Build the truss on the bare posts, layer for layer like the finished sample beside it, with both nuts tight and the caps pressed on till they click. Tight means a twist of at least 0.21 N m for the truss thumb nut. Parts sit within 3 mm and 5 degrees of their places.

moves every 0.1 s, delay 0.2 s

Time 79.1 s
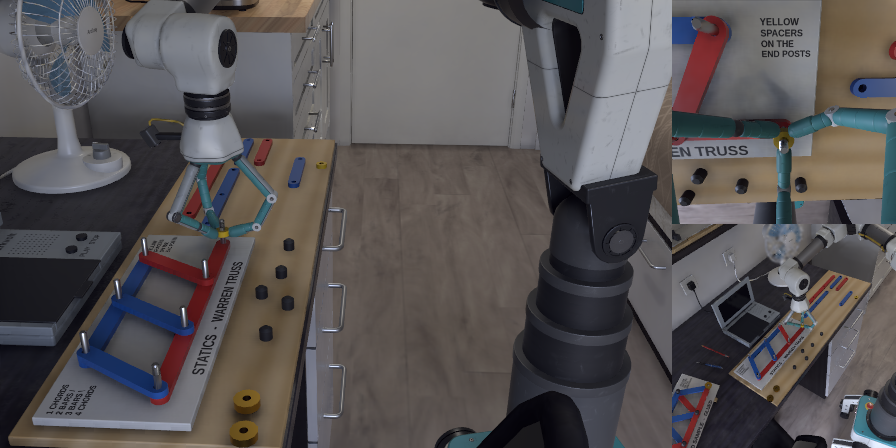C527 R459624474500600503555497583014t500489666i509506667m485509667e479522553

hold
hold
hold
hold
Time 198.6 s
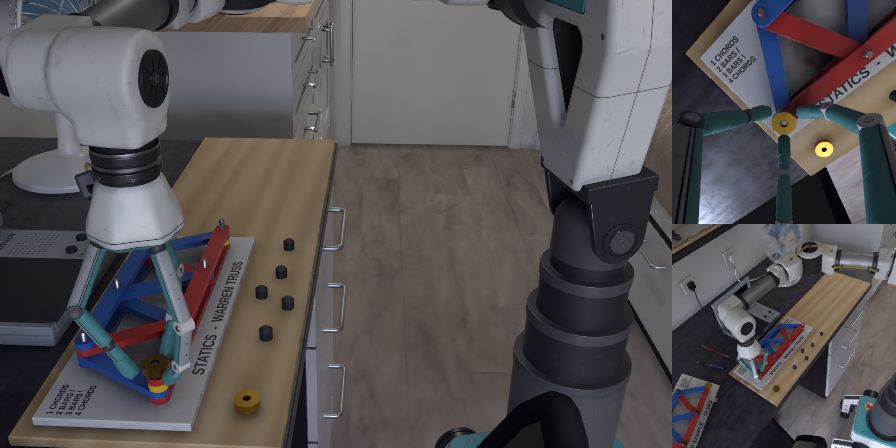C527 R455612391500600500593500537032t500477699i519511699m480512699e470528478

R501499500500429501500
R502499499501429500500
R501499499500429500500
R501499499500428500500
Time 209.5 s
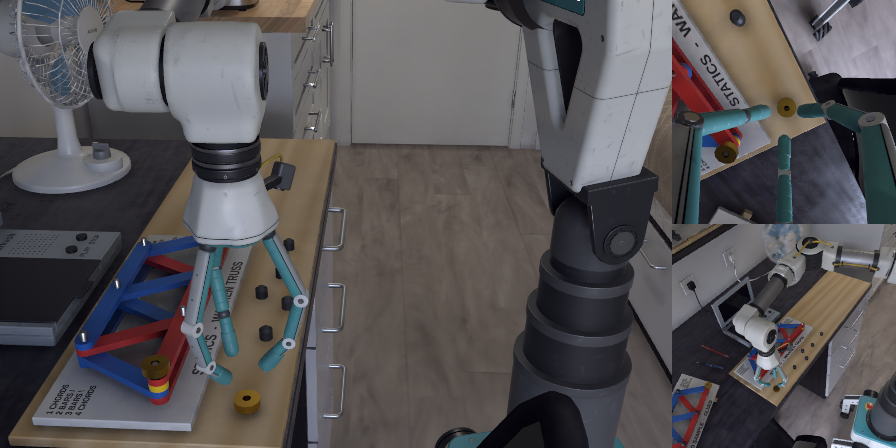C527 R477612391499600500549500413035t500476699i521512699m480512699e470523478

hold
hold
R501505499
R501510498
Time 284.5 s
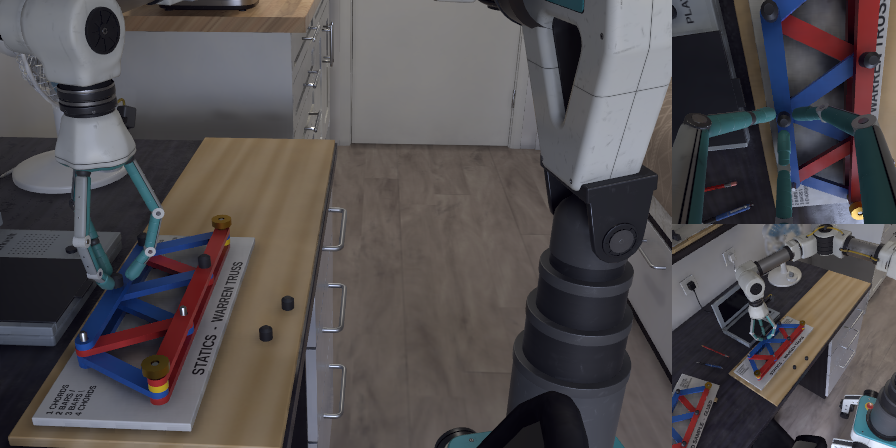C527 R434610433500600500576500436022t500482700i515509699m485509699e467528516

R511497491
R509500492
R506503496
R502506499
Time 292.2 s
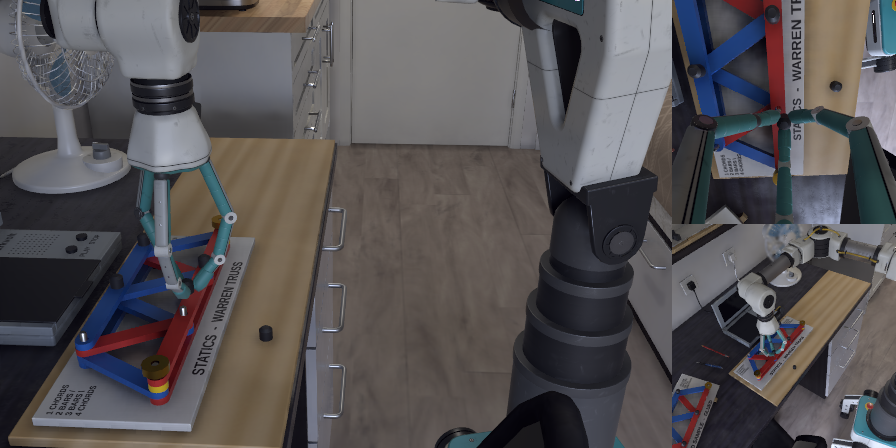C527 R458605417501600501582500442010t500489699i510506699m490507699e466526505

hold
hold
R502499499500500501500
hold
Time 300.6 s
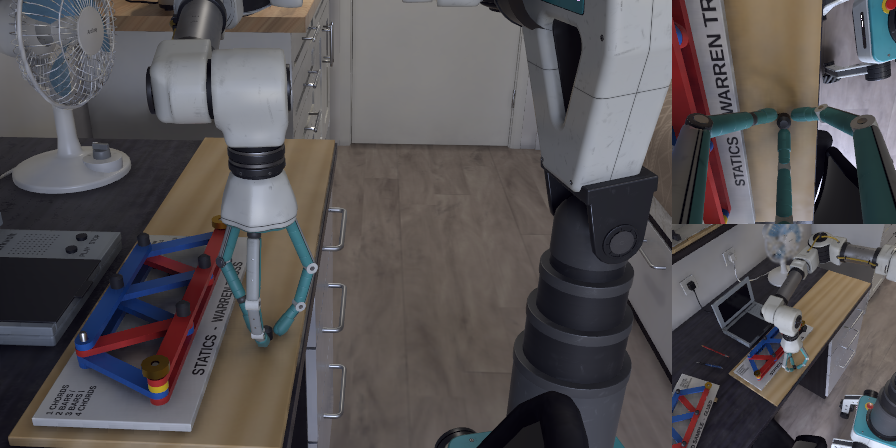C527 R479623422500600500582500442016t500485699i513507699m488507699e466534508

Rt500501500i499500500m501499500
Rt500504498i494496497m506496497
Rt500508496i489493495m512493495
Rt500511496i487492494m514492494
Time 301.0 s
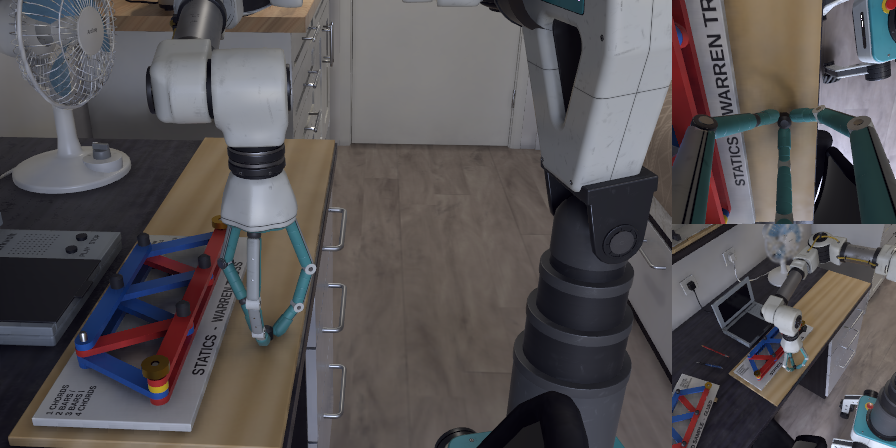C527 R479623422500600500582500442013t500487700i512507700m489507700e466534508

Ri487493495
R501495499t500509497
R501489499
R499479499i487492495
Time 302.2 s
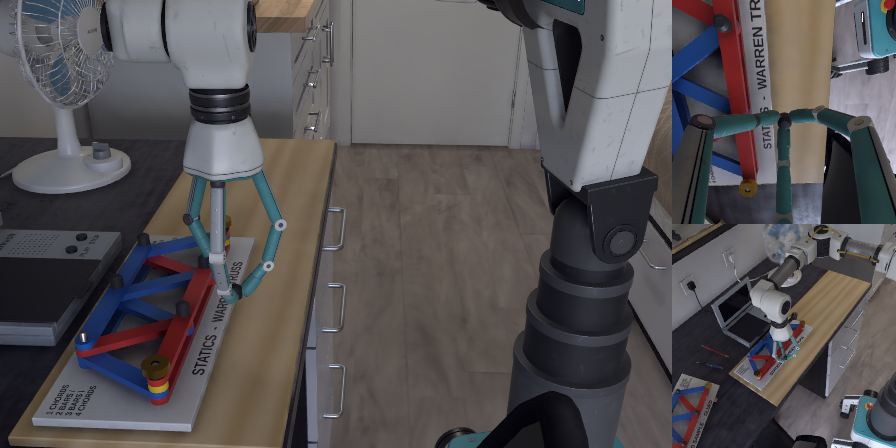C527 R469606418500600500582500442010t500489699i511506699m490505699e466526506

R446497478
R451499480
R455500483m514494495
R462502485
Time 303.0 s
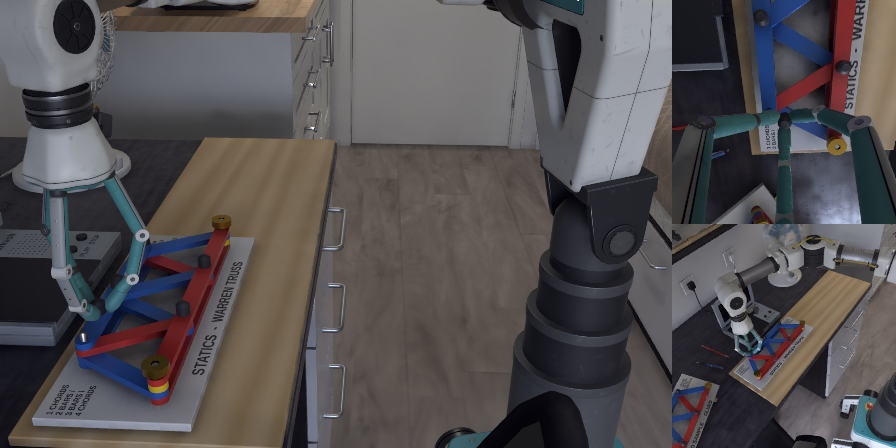C527 R436604405501600500582500442010t500489699i511506699m491506699e468527488

hold
hold
hold
hold
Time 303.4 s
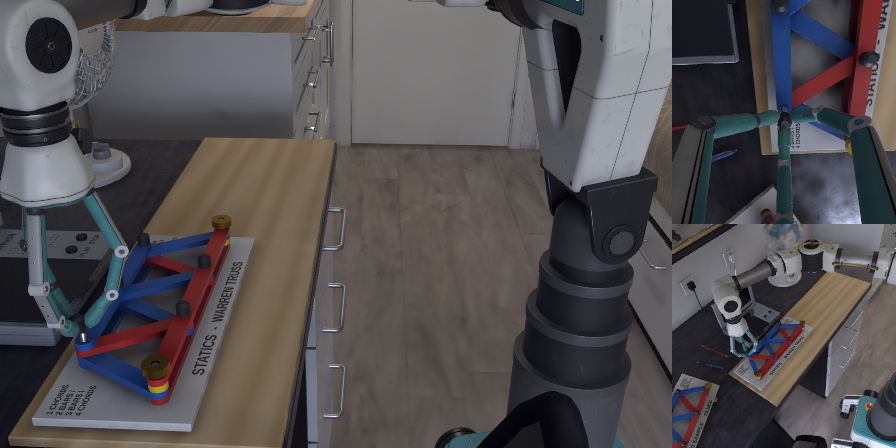C527 R432608403500600500582500442010t500489699i511506699m491506699e468529485

hold
R502501504498500500500
R502502507496500500500
R502504508496500500500
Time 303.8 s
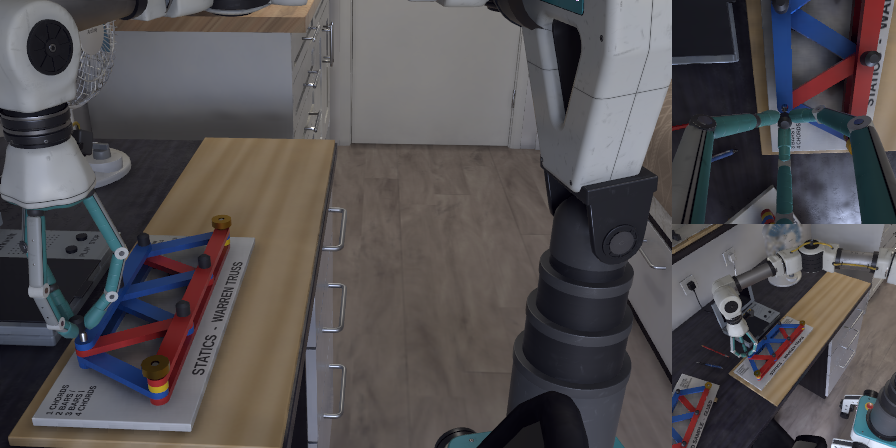C527 R432608403500600500582500442010t500489699i511506699m491506699e468529485

R501504505
R501505501
R501505499
R501506499
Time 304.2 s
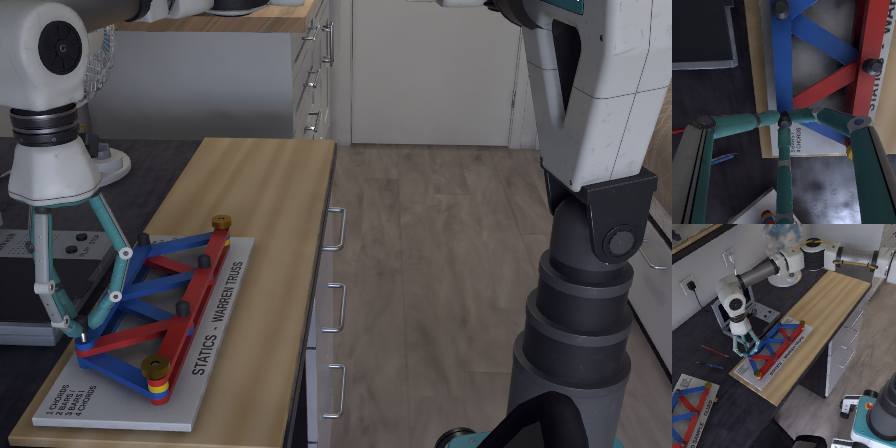C527 R432609406500600496582498442010t500489699i511506699m491506699e467531490

R502505499
R502504499t500508498i486493495m513493495
hold
hold
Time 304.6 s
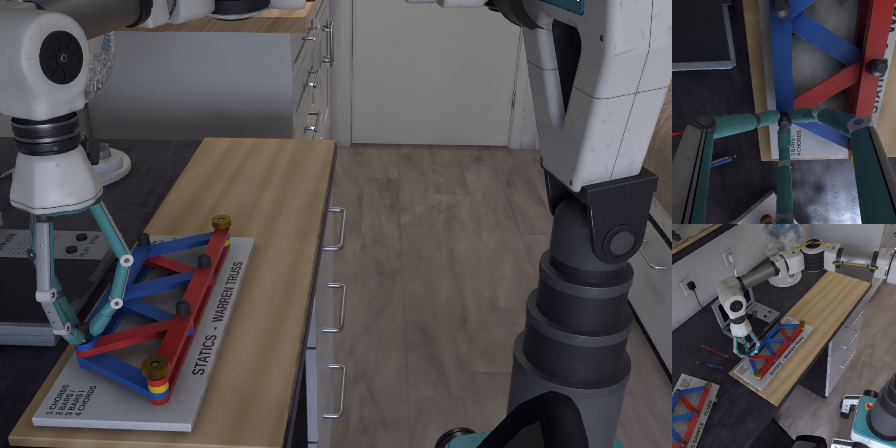C527 R432611405500600496582498442010t500489699i511506699m491506699e467532490

hold
Rt500506498i489495496m510495496
Rt500502499i496498499m503498499
Rt500499500i501500500m499500500
Rt500499500i501501500m499501500
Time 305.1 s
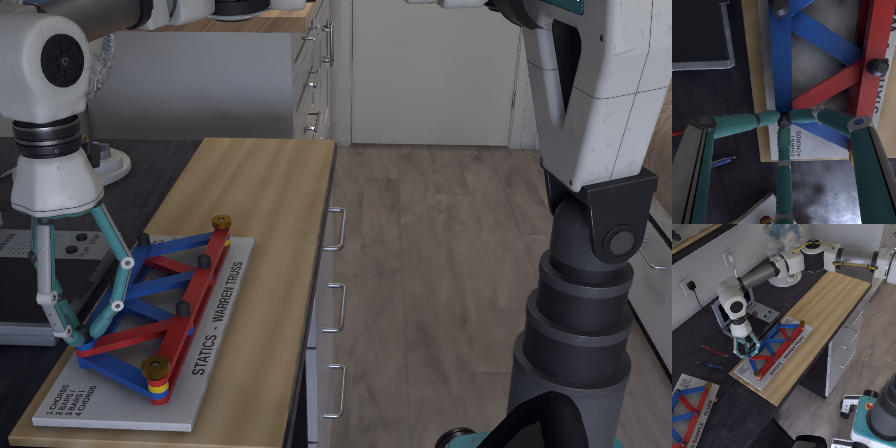C527 R432612405500600496582498442011t500488699i511506699m491506699e467532490

Rt500498500i502501500m499501500
Rt500498500i502501500m498501500
Rt500497500i502501500m498502500
Rm497502500
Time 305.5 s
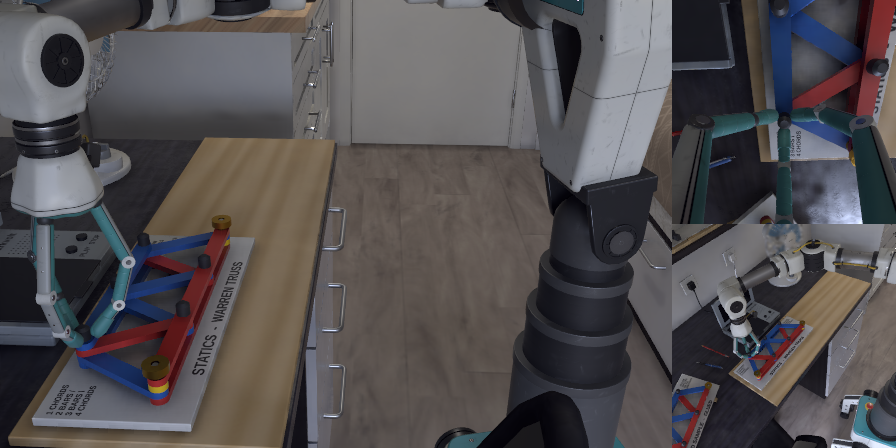C527 R432612405500600496582498442015t500486699i513508699m489507699e467532490

Rt500498500m497501500
Ri501501500m498501500
R501498500
R501495499502500500500
R501490499504500500500
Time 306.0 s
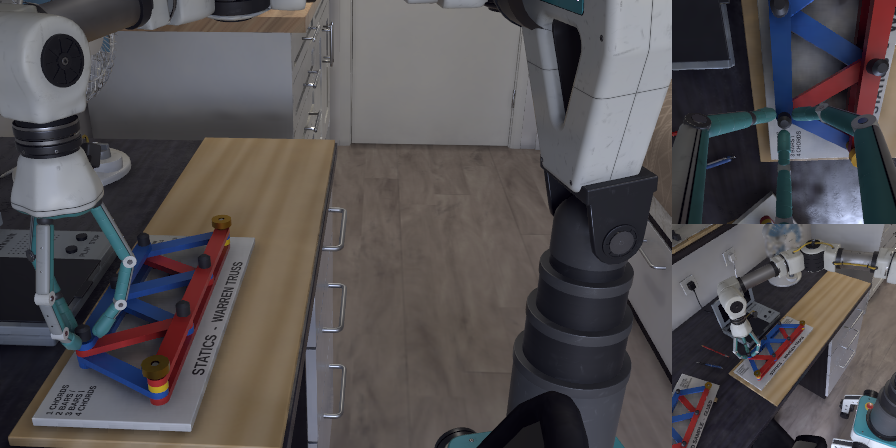C527 R432612405500600496582498442022t500483699i515509699m485509699e467532490

R502487498
R504486498
R507488496
R510491494
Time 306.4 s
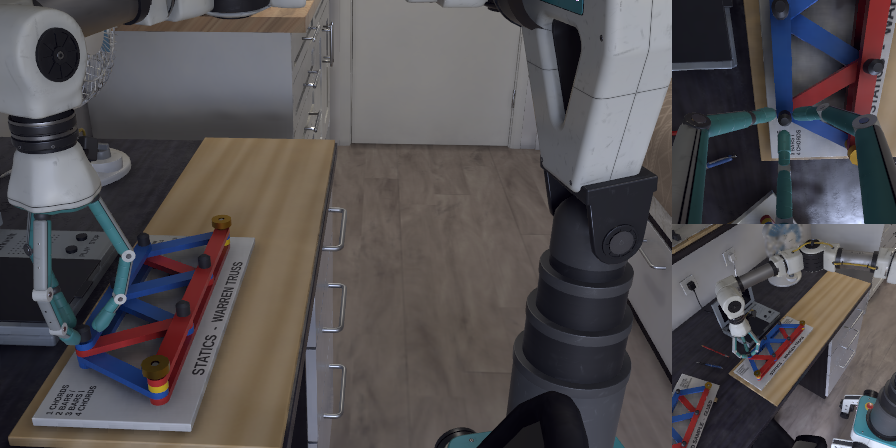C527 R432610405500600499582500442022t500483699i515509699m485509699e468530488

R511496493
R510500494
R506504496
R503507498
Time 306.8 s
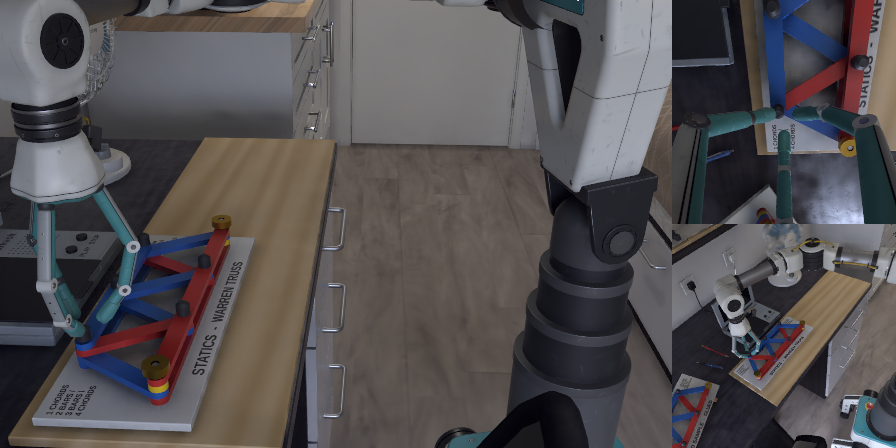C527 R435607404500600500582500442022t500483699i515509699m485509699e468529487

R500509500
R499510501
R499513501t500499501
R499516501t500497502
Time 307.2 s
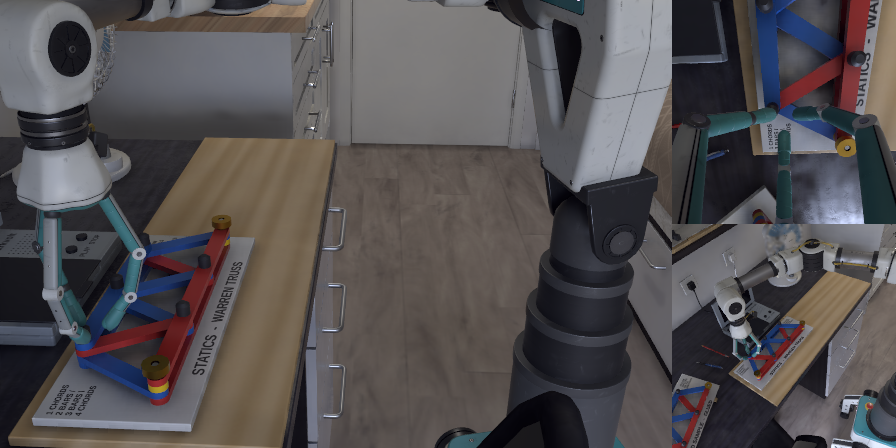C527 R436608403500600500582500442022t500483699i515509699m485509699e468530487

R500516500
R501516500t500494503
Rt500492504
Rt500491505
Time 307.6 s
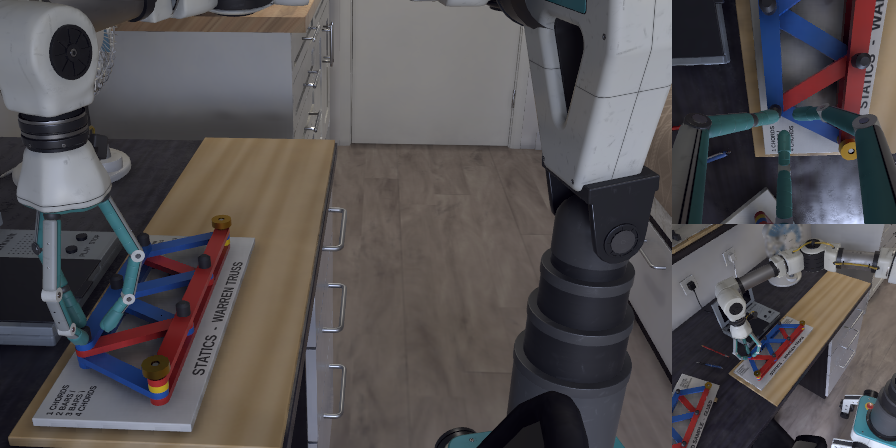C527 R435609404499600500582501442020t500487697i515509699m485509699e468530486

Rt500490505
Rt500489505
R501513500t500489505
R502508499t500488506
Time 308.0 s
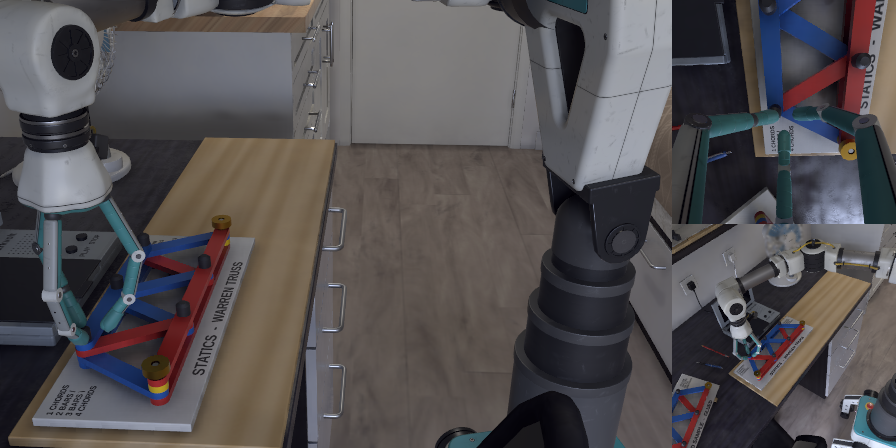C527 R435609404498600500582501442020t500486697i515509699m485509699e468530486

R502502499t500488506
R502496499t500488505
R500494501
R496494504
R493495506t500500499
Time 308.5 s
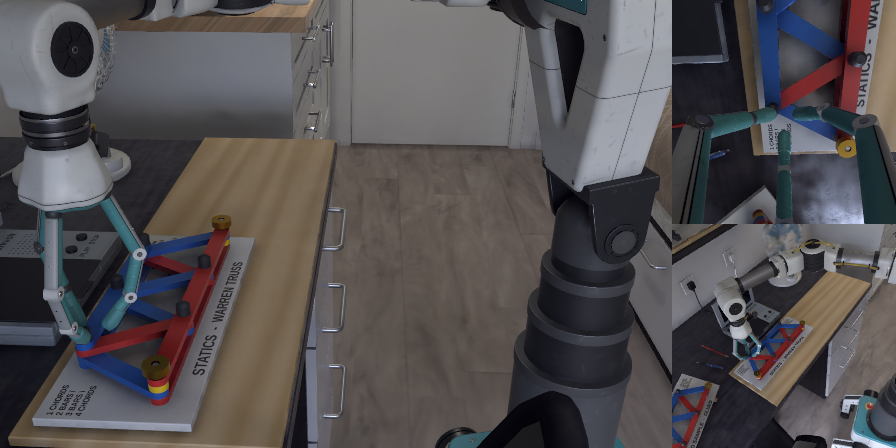C527 R436608403499600500582501442022t500483701i515509699m485509699e468530486

R492497507t500507497
R493503505t500507497
R497508503
R500511501t500502499
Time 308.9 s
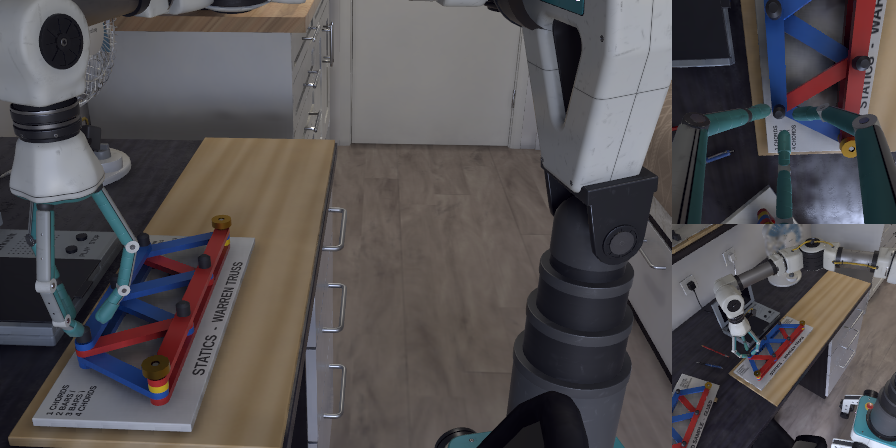C527 R433607405500600500582500442026t500477702i515509699m485509699e468529487

R501511500
R501509499
hold
hold
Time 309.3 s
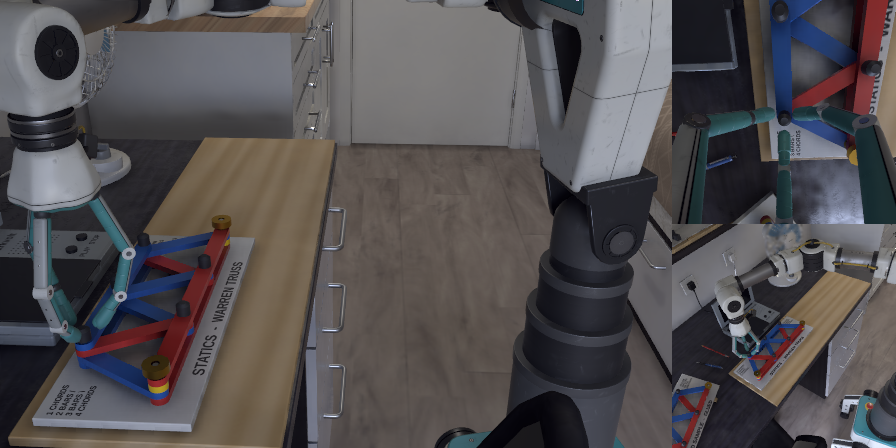C527 R432610406500600500582500442023t500482700i515509699m485509699e467531488

hold
hold
Rt500505500i496498500m504497500
hold
Rt500505500i496497500m504498500
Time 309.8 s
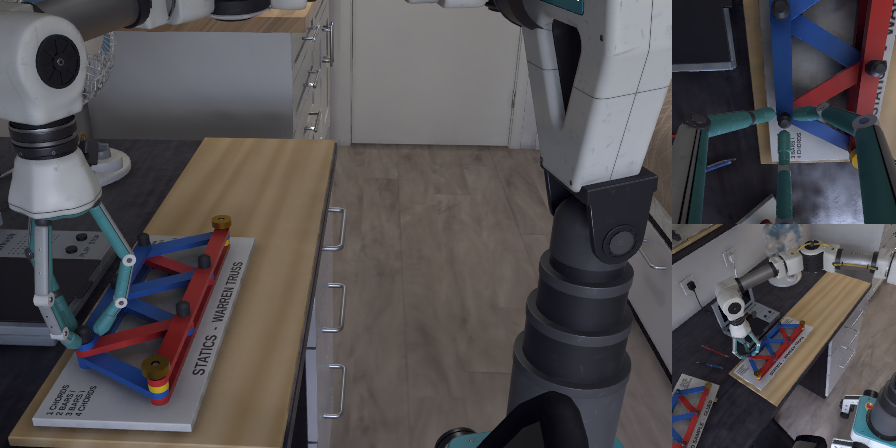C527 R432611406500600500582500442023t500482699i515509699m485509699e468531488

Rt500505500i496497500m504498500
Rt500501500i500499500m504498500
Rt500503499i496498499m504498499
Ri496498498m503498498
R501499500
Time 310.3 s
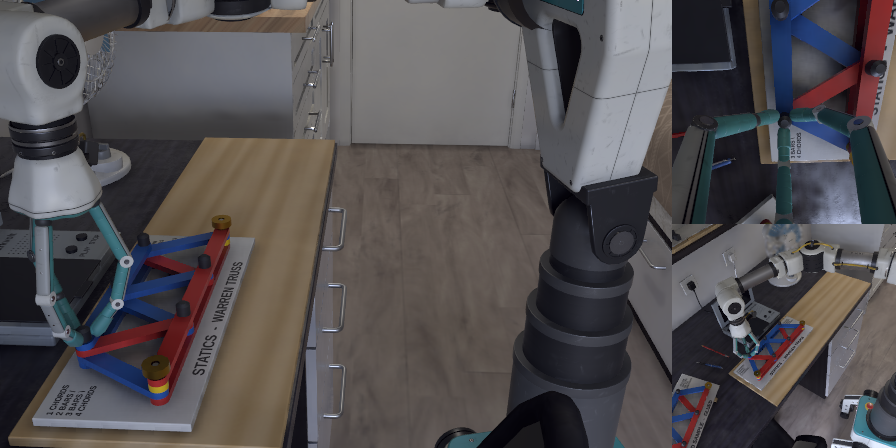C527 R432611405500600500582500442013t500488700i512507700m489506700e468531488

R501498500
R501496500
hold
R502496499
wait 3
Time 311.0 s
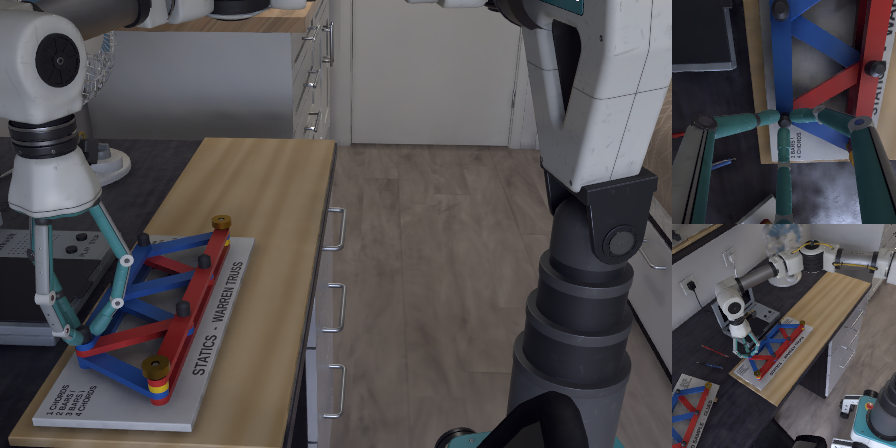C527 R432611406500600500582500442013t500488700i512507699m489506699e468531488

Rt500502499i498498499m503499499
Rt500501500i499499500m501500500
Rt500499500i500501500m499500500
Rt500499500i501501500m499501500
Rt500498500i502501500m498501500
Rt500498500i503501500m497502500
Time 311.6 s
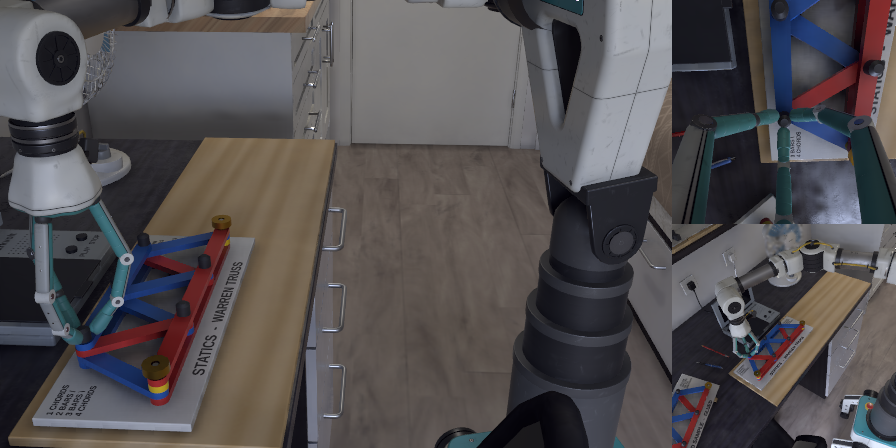C527 R432611405500600500582500442014t500487700i512507700m488506700e468531488

Rt500496500i503502500
Ri501501500
hold
hold
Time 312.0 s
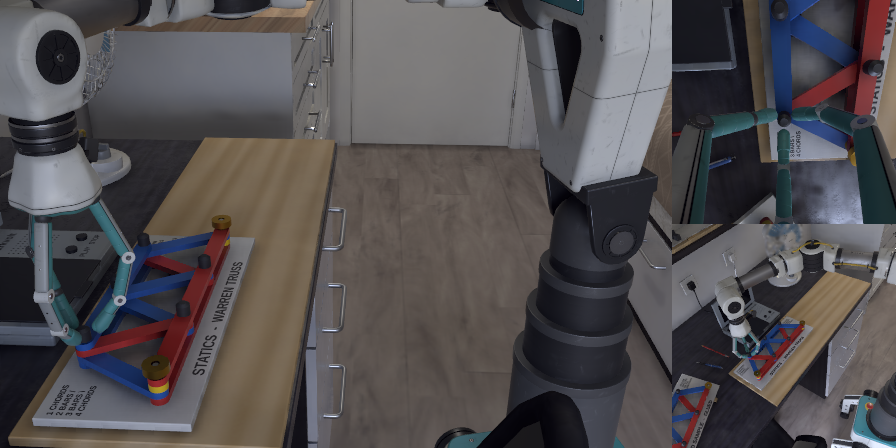C527 R432610405500600500582500442021t500484700i515509700m485508700e468531488

R501498500
R501491500
R501482500
R502471501
R504462504
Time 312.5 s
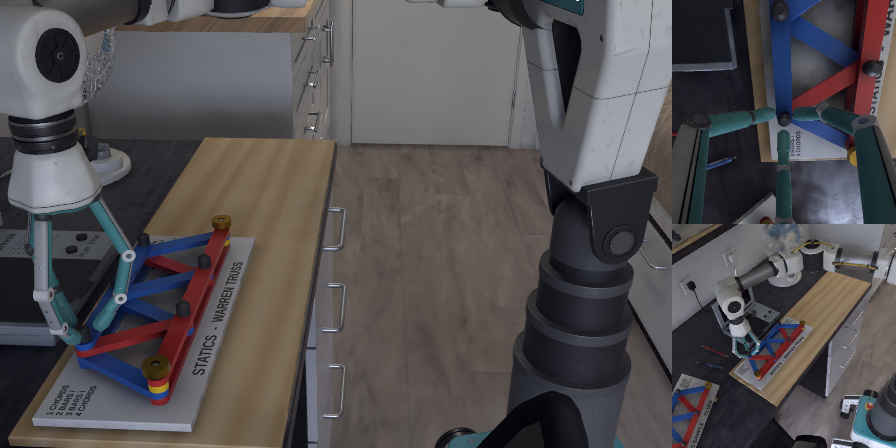C527 R432609406500600500582500442023t500482700i515509700m485508700e468531488

R507454512
R510449521
R516450533e499471536
R521455543
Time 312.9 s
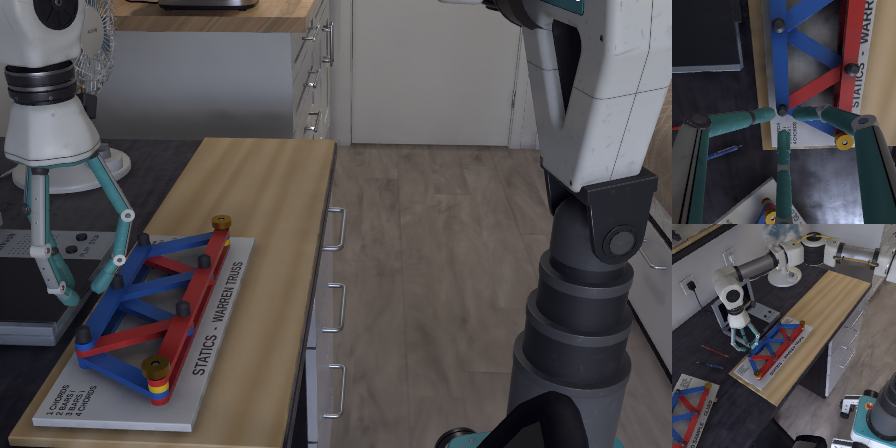C527 R433597408500600500582500442023t500482700i515509700m485508700e467525490

R525464552
R528473557
R529481561
R530487562
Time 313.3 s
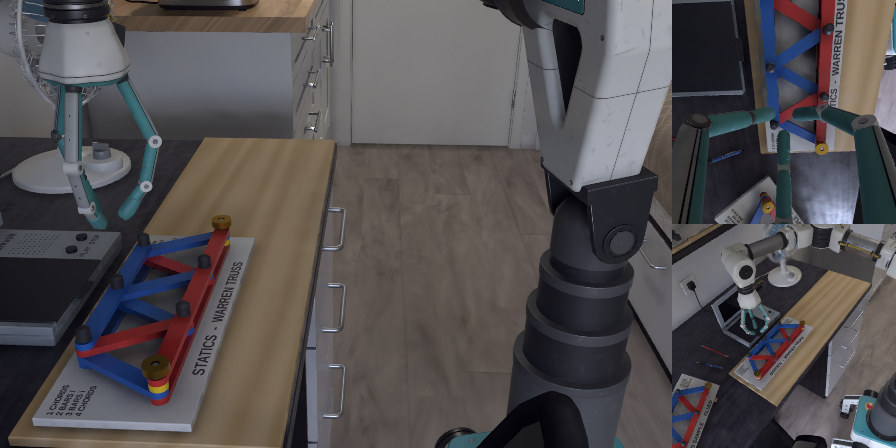C527 R440582423499600499582500442023t500482700i515509700m485508700e467516505

R530492563
R530496563
R530498563
R530499562
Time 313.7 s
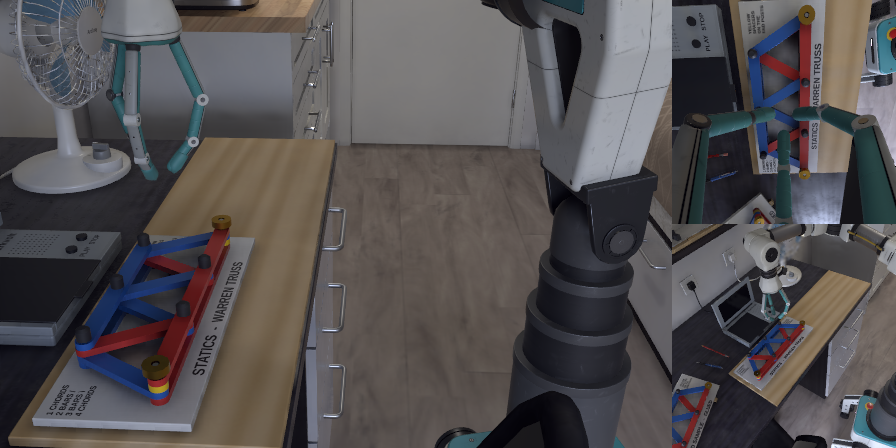C527 R449578444499600499582500442023t500482700i515509700m485508700e470514528

R530499561
R529499559
R527499554
R524499549e533503546
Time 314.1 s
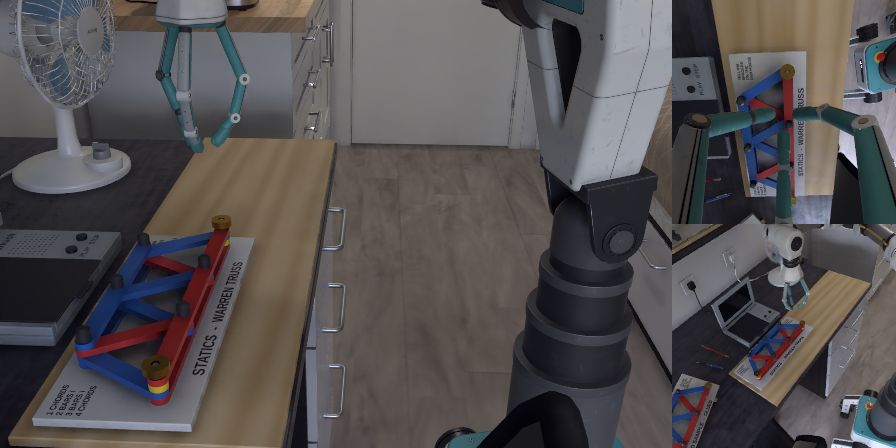C527 R459578466499600499582500442023t500482700i515509700m485508700e478515550

R520501541e530503538
R517502533e526505531
R512503521
hold
